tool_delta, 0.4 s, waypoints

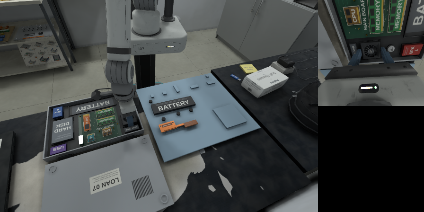R -104 508 374, 0 100 0, -35 0 94, 59. Base. Camera 536, 3 76 65, 100 -3 0

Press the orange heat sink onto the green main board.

R477487463500500500460 B500500500
